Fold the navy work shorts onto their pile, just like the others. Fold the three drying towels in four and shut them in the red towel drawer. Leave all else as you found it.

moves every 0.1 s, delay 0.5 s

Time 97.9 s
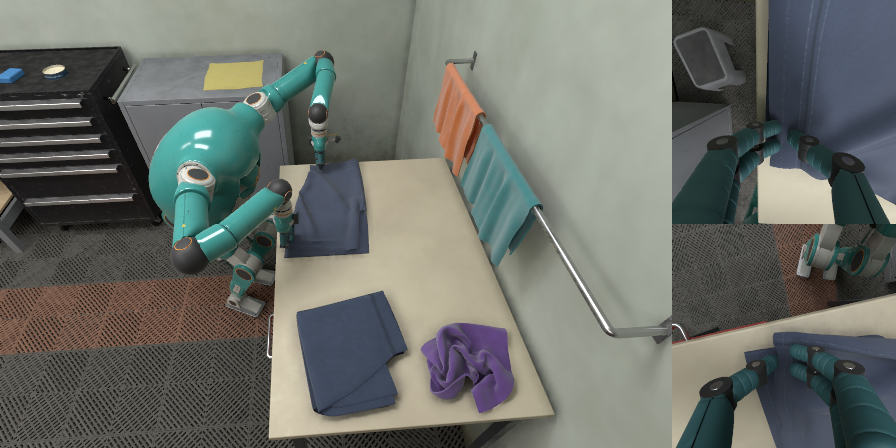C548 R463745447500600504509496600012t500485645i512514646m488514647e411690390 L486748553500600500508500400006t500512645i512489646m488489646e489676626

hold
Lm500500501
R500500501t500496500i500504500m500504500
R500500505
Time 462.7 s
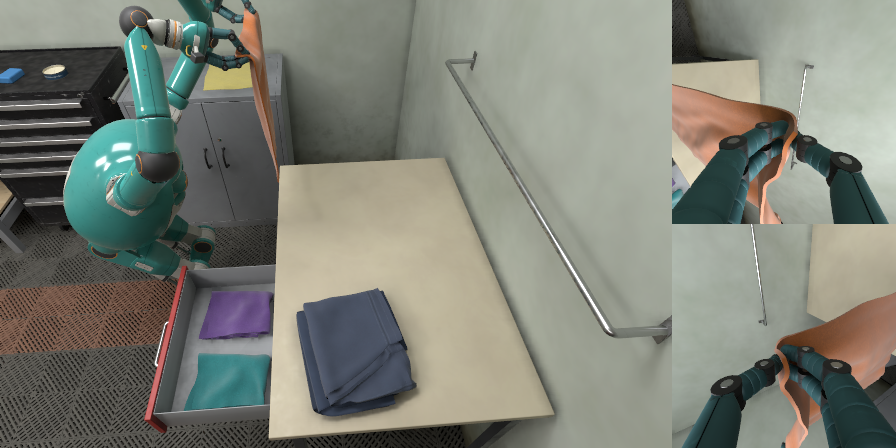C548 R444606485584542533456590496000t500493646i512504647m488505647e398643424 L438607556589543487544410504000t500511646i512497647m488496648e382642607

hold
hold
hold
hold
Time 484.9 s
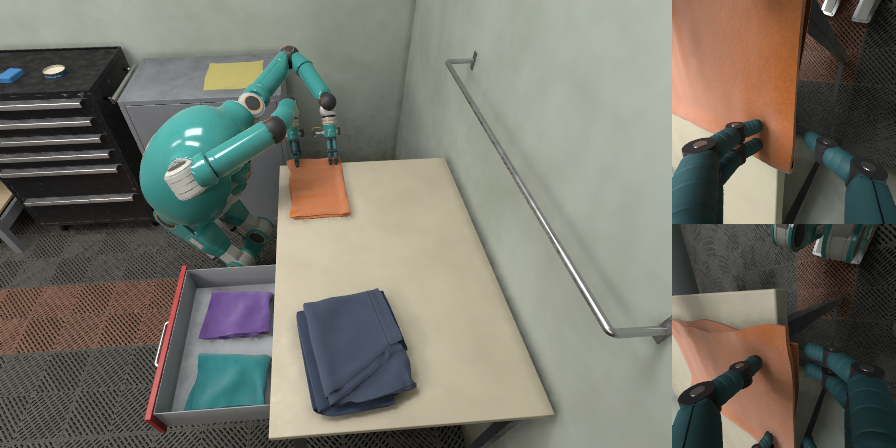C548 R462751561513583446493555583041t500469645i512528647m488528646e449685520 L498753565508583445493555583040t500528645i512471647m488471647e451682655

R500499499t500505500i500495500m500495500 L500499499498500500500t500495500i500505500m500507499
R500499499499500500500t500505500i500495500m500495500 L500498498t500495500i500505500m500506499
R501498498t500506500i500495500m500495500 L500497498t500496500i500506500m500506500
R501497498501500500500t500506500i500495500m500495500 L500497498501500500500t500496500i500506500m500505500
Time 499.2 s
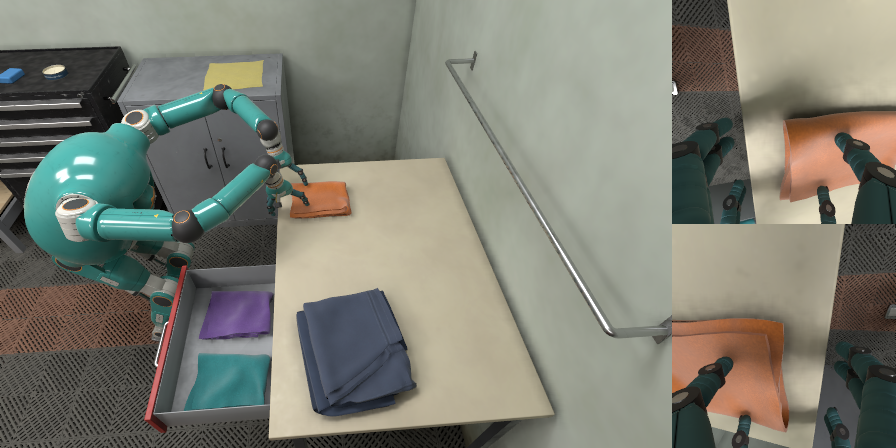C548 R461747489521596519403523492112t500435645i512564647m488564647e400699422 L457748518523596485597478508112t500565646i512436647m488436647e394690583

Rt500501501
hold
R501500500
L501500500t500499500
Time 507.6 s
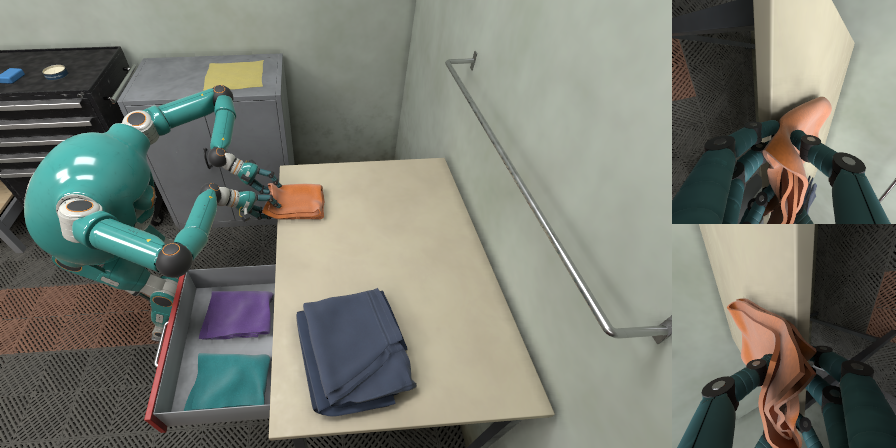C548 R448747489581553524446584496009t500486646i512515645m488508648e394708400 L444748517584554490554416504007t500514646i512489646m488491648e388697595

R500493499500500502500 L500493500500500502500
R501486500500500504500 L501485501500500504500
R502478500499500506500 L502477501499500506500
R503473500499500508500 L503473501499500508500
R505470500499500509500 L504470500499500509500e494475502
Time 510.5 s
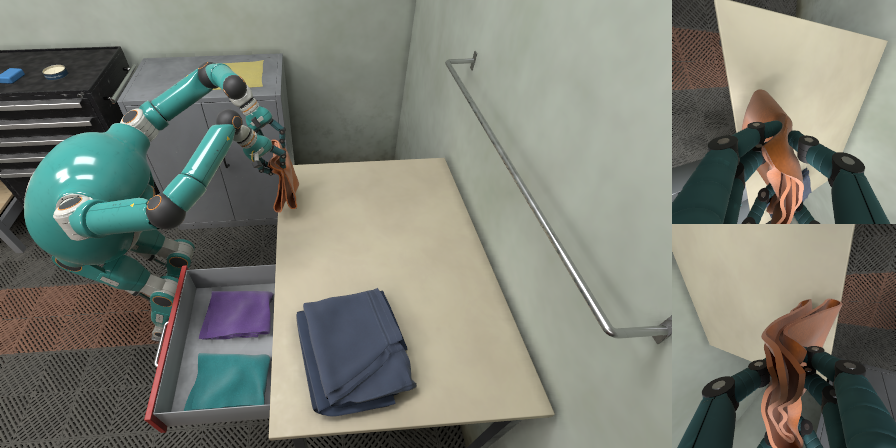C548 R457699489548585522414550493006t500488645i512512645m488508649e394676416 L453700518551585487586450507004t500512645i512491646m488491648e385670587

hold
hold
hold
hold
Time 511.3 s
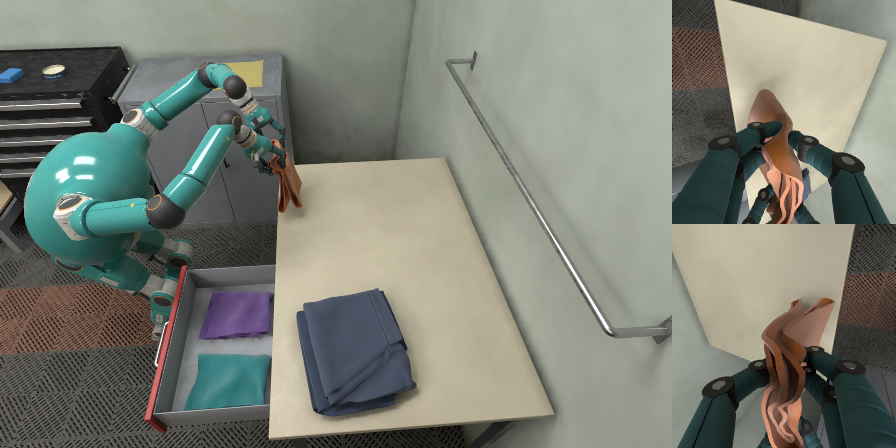C548 R457699489548585522414550493006t500488645i512512645m488508649e394676416 L453700518551585487586450507004t500512645i512491646m488491648e385670587

hold
hold
hold
hold
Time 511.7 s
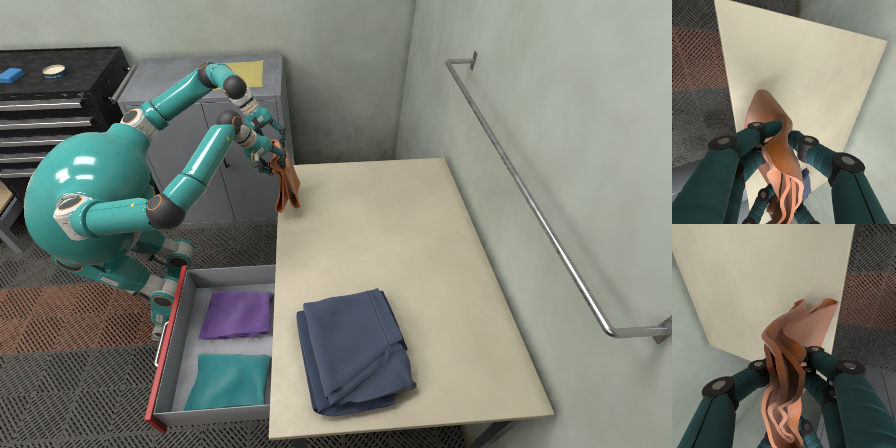C548 R457699489548585522414550493006t500488645i512512645m488508649e394676416 L453700518551585487586450507004t500512645i512491646m488491648e385670587

hold
hold
hold
hold
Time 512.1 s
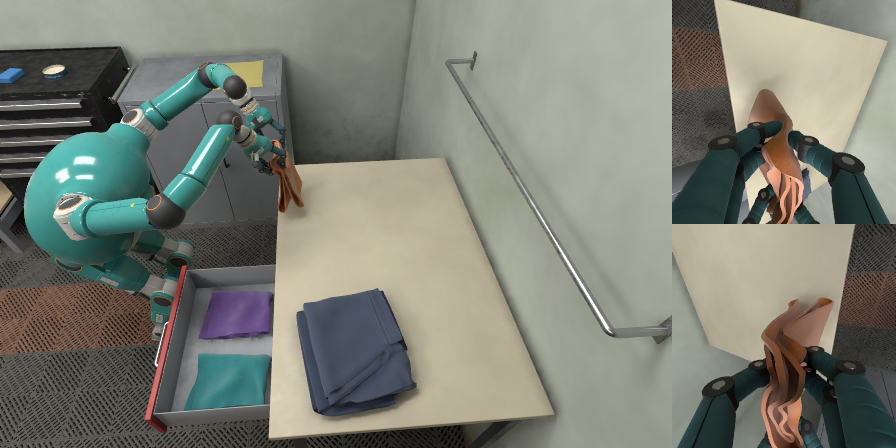C548 R457699489548585522414550493006t500488645i512512645m488508649e394676416 L453700518551585487586450507004t500512645i512491646m488491648e385670587

hold
hold
hold
hold
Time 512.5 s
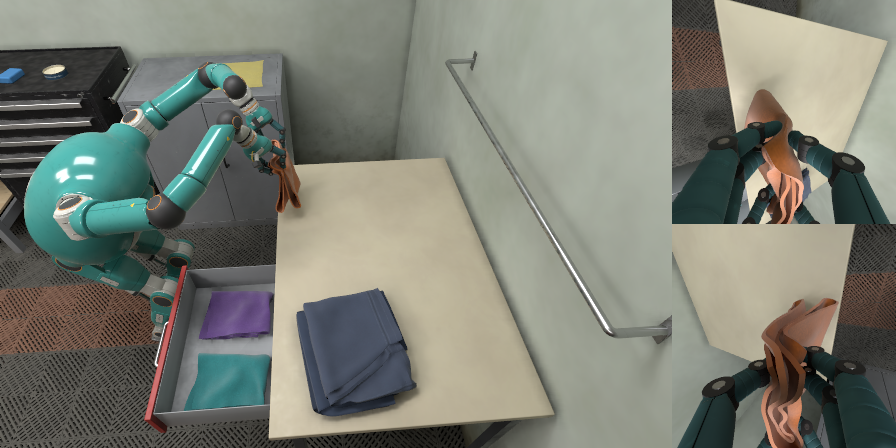C548 R457699489548585522414550493006t500488645i512512645m488508649e394676416 L453700518551585487586450507004t500512645i512491646m488491648e385670587

hold
hold
hold
B500499500
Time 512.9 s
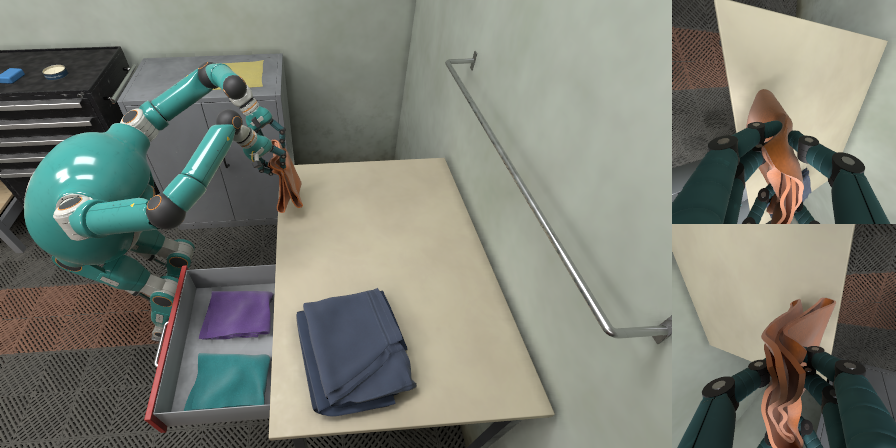C548 R457699489548585522414550493006t500488645i512512645m488508649e394676416 L453700518551585487586450507004t500512645i512491646m488491648e385670587

B500497500
B500495500
B500492500
B499489500
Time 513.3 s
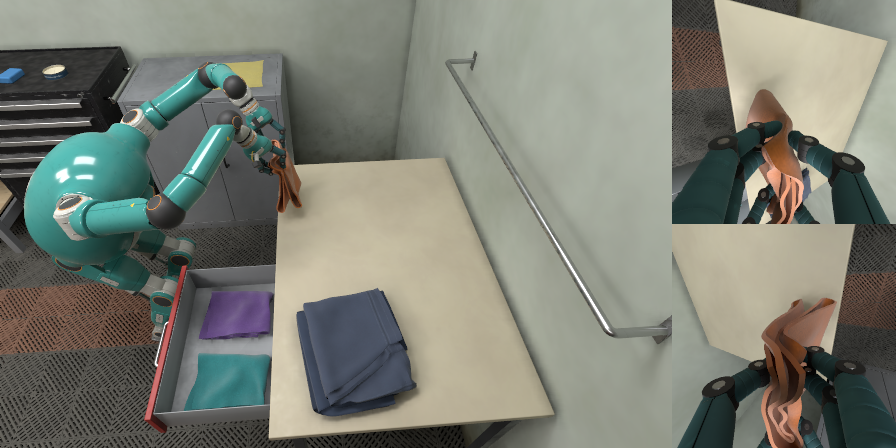C548 R457699489548585522414550493006t500488645i512512645m488508649e394676416 L453700518551585487586450507004t500512645i512491646m488491648e385670587

B499487500
B499485500
B499483500
B498481500
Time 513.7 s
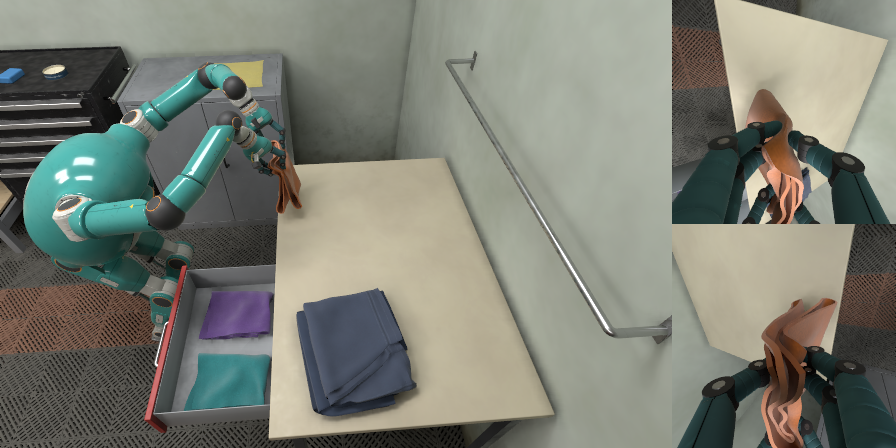C548 R457699487548585522414550493006t500488645i512512645m488508649e394676414 L453700516551585487586450507004t500512645i512491646m488491648e385670585

B498479500
B498477500
B498475500
B498473500
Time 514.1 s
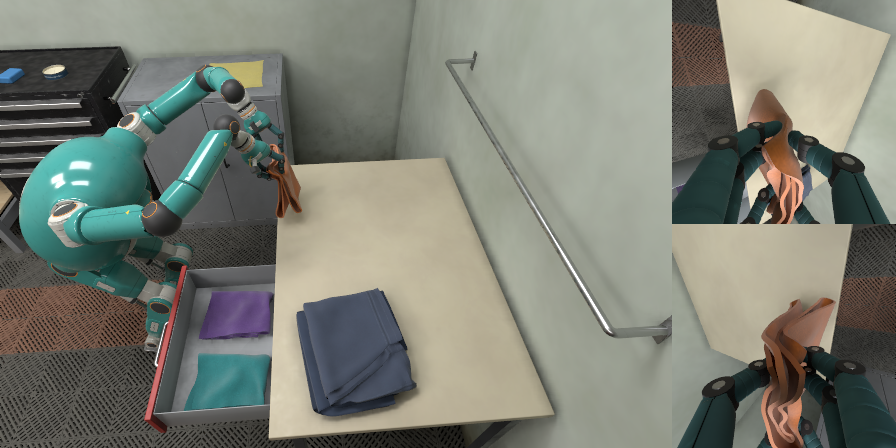C548 R456699481548585522414550493006t500488645i512512645m488508649e394676407 L453700510551585487586450507004t500512645i512491646m488491648e385670578

B498471500
B498470500
B498468500
B498467500
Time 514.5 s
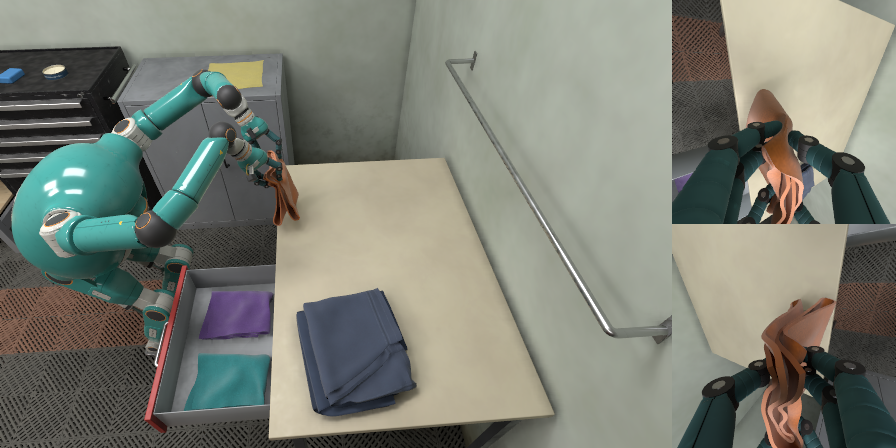C548 R455699471548585522414550493006t500488645i512512645m488508649e393676397 L452700500551585487586450507004t500512645i512491646m488491648e384670569

B497465501
B497464501
B497463500
B497462500
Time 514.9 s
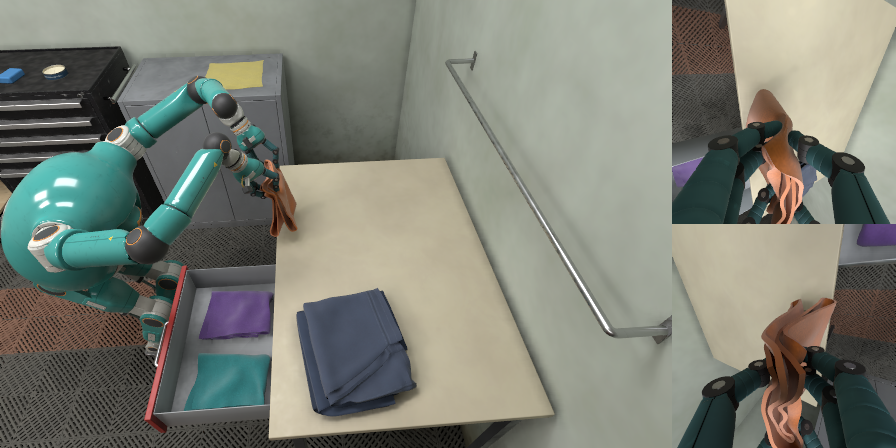C548 R454699457548585522414550493006t500488645i512512645m488508649e392676385 L451700485551585487586450507004t500512645i512491646m488491648e383670556

B497461500
B497460500
B497460500
B497460500
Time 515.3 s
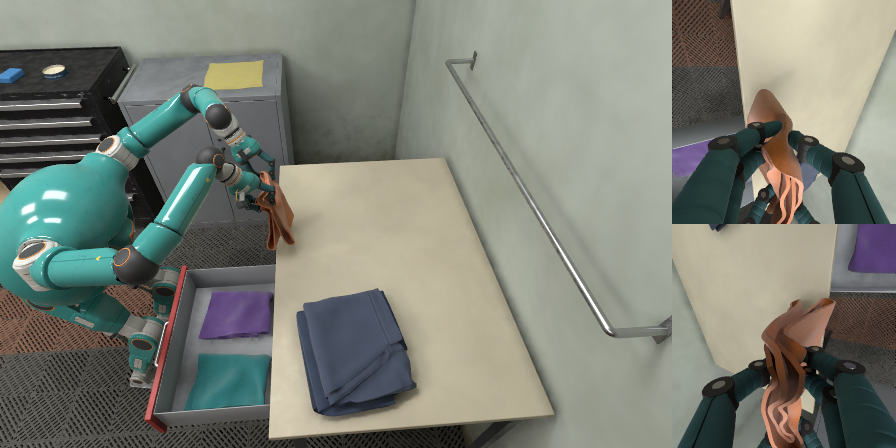C548 R453699443548585522414550492006t500488645i512512645m488508649e390676369 L449700472551585487586450507004t500512645i512491646m488491648e381670541

B497459500
B497459500
B497459500
B497460500
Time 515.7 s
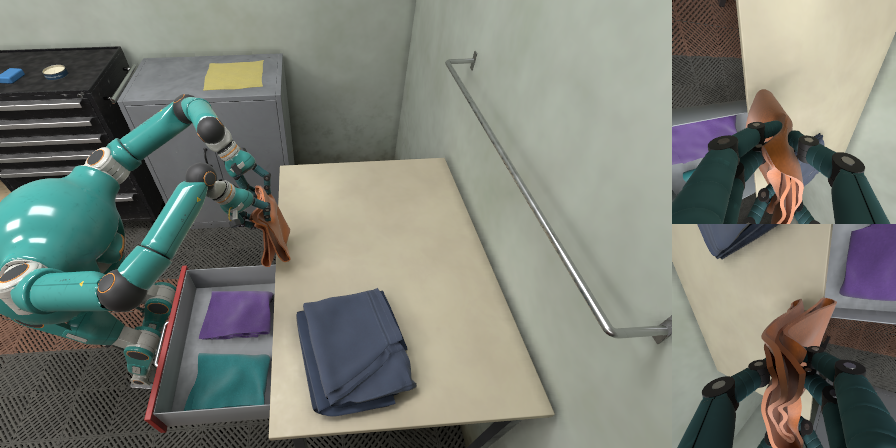C548 R451699426548585522414550492006t500488645i512512645m488508649e389676352 L448700455551585487586450507004t500512645i512491646m488491648e380670524

B497460500
B497459500
B497460501
B497461501
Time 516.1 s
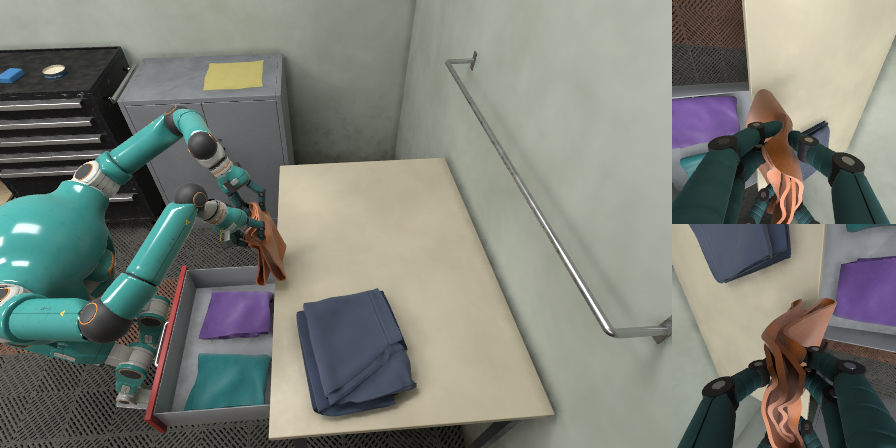C548 R450699408548585522414550493006t500488645i512512645m488508649e387676335 L446700437551585487586450507004t500512645i512491646m488491648e378670506

B497462500
B497463500
B497464500
B497465500
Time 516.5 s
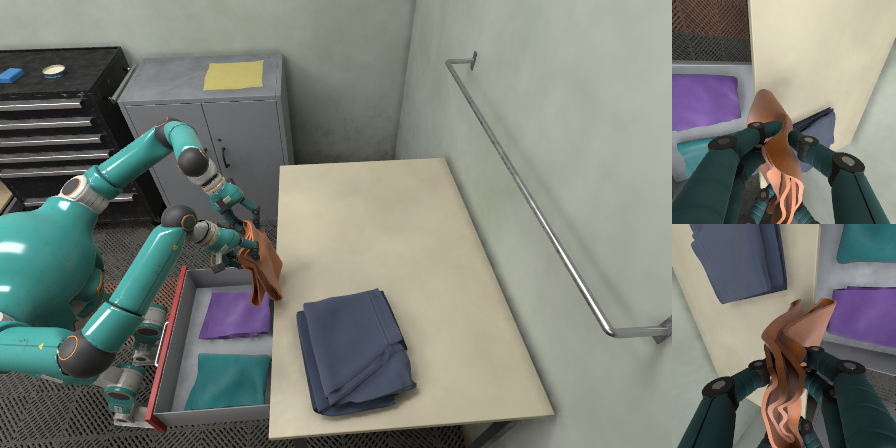C548 R448699389548585522414550492006t500488645i512512645m488508649e386676318 L444700418551585487586450507004t500512645i512491646m488491648e376670489

B497466500
B498467500
B498469500
B498471500
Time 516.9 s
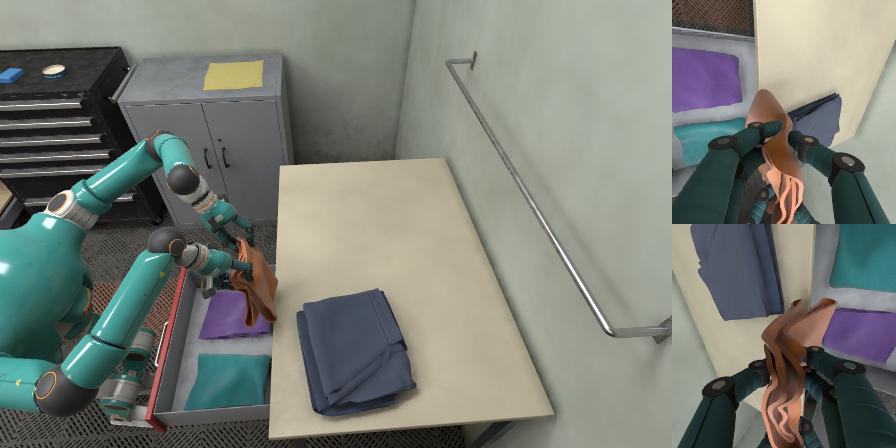C548 R447699375548585522414550492006t500488645i512512645m488508649e385676302 L443700404551585487586450507004t500512645i512491646m488491648e375670473

B498473500
B498474500
B498476500
B498478500
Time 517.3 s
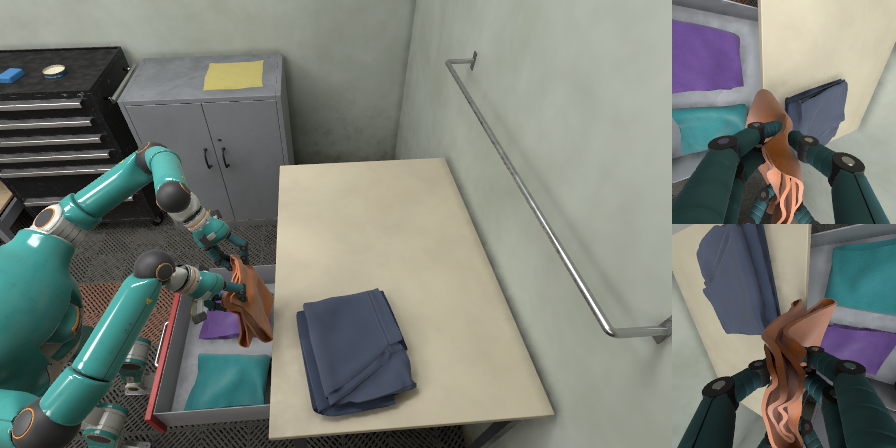C548 R445699359548585522414550492006t500488645i512512645m488508649e383676287 L442700388551585487586450507004t500512645i512491646m488491648e374670459

B498480500
B499482500
B499484500
B499487500
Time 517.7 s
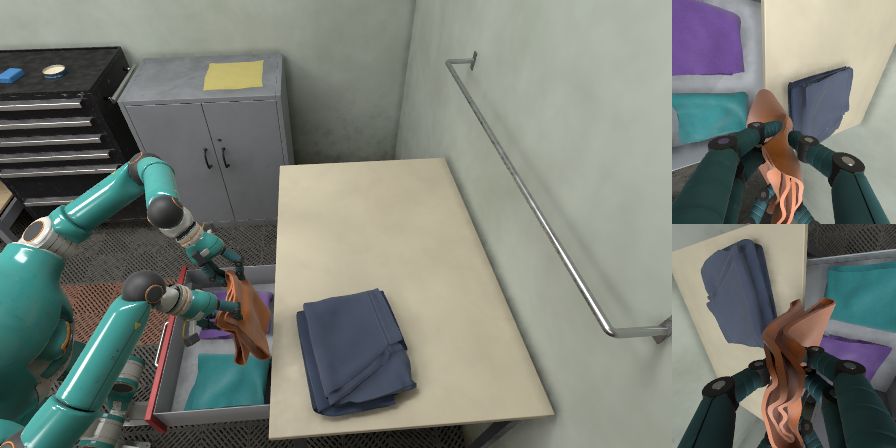C548 R444699350548585522414550492006t500488645i512512645m488508649e382676276 L441700379551585487586450507004t500512645i512491646m488491648e373670447

B499489500
B499491500
B499493500
hold
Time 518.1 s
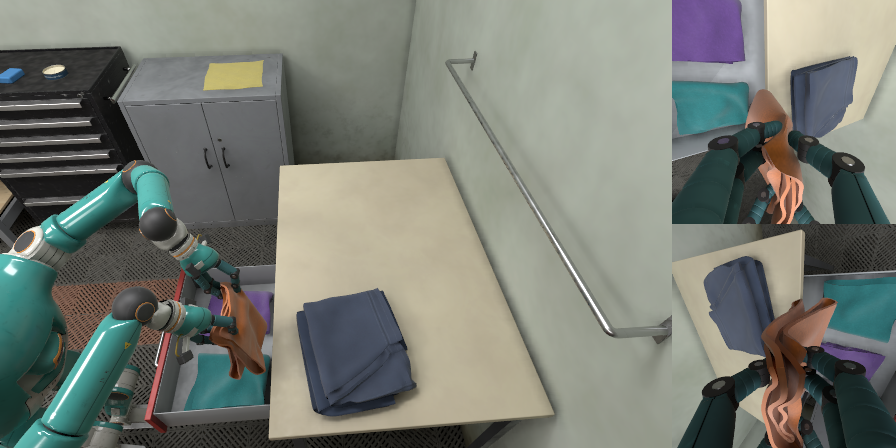C548 R444699342548585522414550492006t500488645i512512645m488508649e382676268 L440700371551585487586450507004t500512645i512491646m488491648e372670440

B500499500
hold
hold
hold
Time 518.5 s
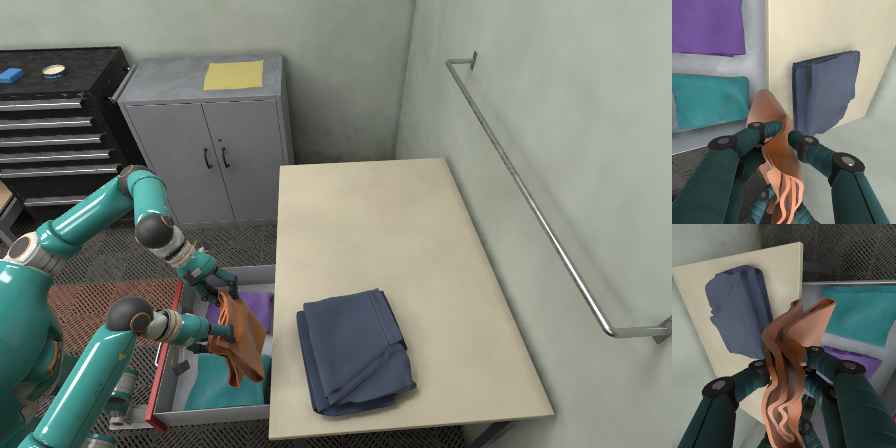C548 R443699338548585522414550492006t500488645i512512645m488508649e381676264 L440700366551585487586450507004t500512645i512491646m488491648e372670436

hold
hold
R500500500 L500500500
hold
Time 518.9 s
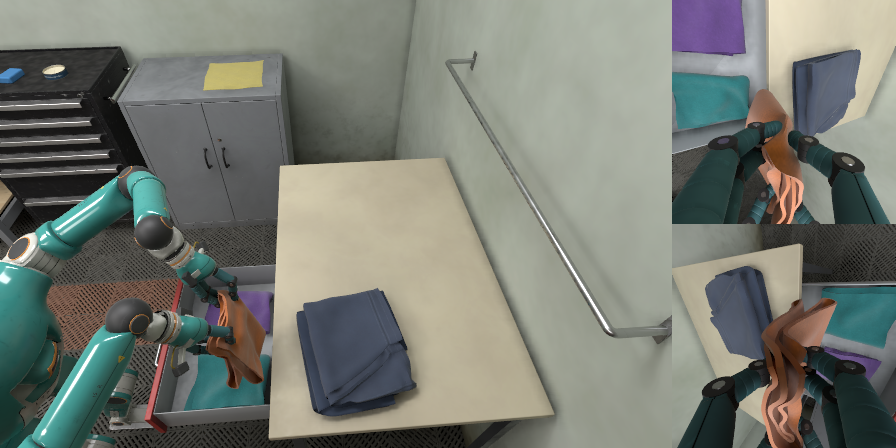C548 R443699338548585522414550492006t500488645i512512645m488508649e381676264 L440700367551585487586450507004t500512645i512491646m488491648e372670435

hold
hold
hold
hold
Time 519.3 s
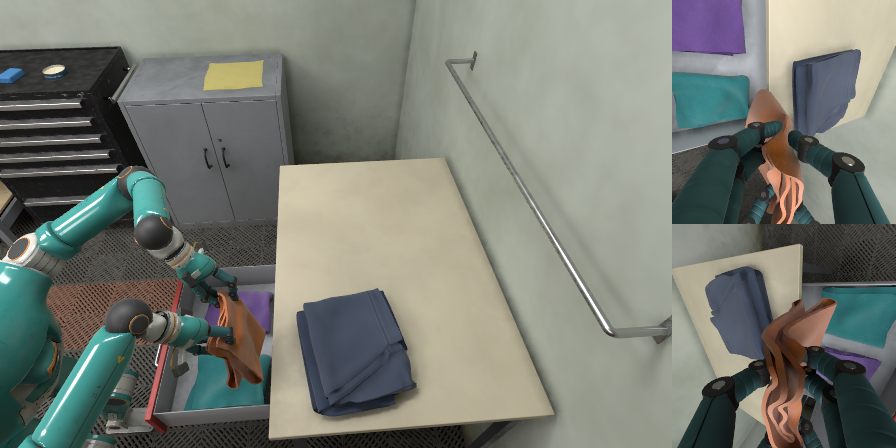C548 R443699338548585522414550492006t500488645i512512645m488508649e381676264 L440700367551585487586450507004t500512645i512491646m488491648e372670435

hold
hold
hold
hold
R500506500 L500506500
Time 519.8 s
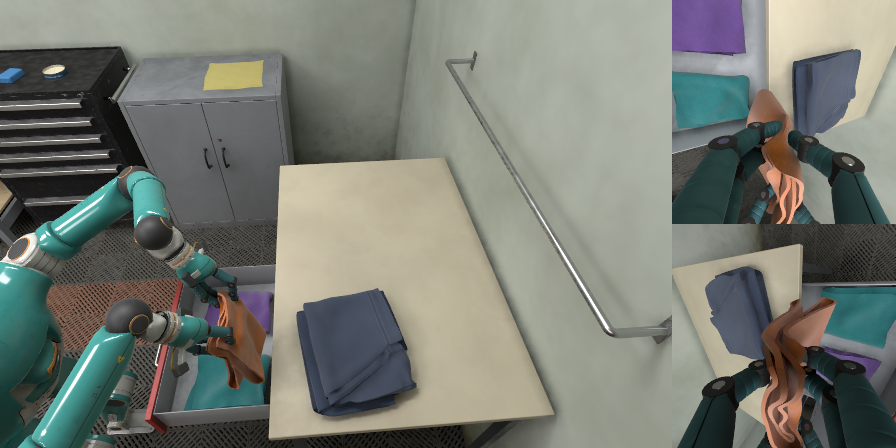C548 R443699338548585522414550492006t500488645i512512645m488508649e381676264 L440700367551585487586450507004t500512645i512491646m488491648e372670435

R499513500500500499500 L500513501500500499500
R499520500500501498500 L500520501500500498500
R499523500500501498500 L500524501500500498500
R500526500500501498500 L500527501499500497500
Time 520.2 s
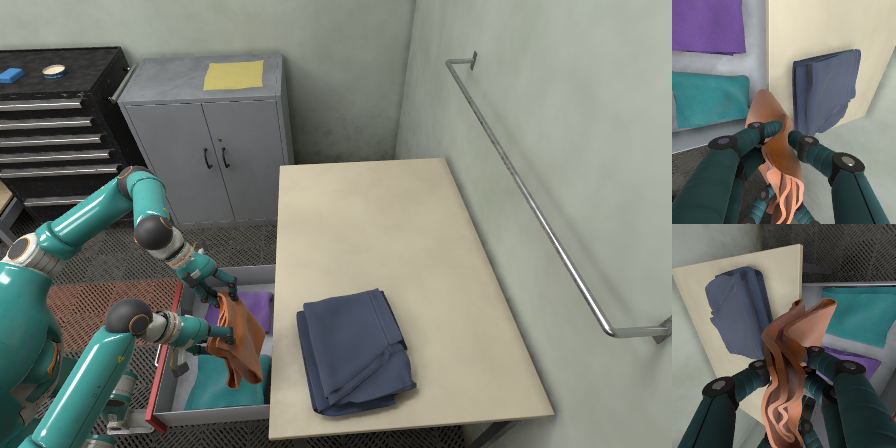C548 R443700338548585522414550492006t500488645i512512645m488508649e381676264 L440700366551585487586450507004t500512645i512491646m488491648e372670435

R500527500500501497500 L500527501500500496500
R500526500500501496500 L500527500500500496500
R501527499500500496500 L501526500500500496500
R502527500500500496500 L503526501500500496500e500509505
